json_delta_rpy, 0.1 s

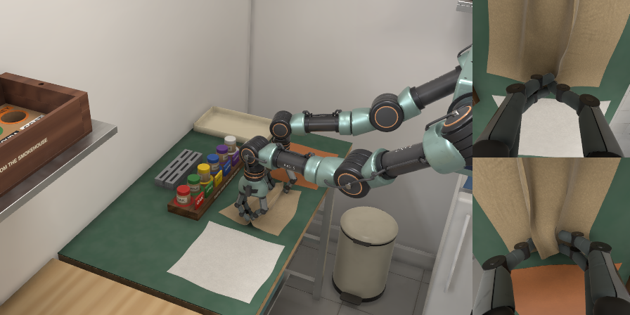R 615 -91 16, 1 0 -100, 100 -2 1, 34, tips 0 -32 145, 12 19 146, -12 18 146. L 614 110 32, 1 0 -100, -100 -1 -1, 0, tips 0 3 142, 12 -3 147, -12 -9 143. Base. Camera 66 1347 1106, 37 -76 -54, -89 -45 2

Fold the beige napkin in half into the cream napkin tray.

{"right": {"position": {"x": -0.6, "y": 0.2, "z": 0.9}, "grip": 0.33, "thumb": {"thumb_x": 0.0, "thumb_y": -3.0, "thumb_z": 0.0}, "index": {"index_x": 0.0, "index_y": 6.4, "index_z": 0.9}, "middle": {"middle_x": 0.0, "middle_y": 5.6, "middle_z": 0.8}}}
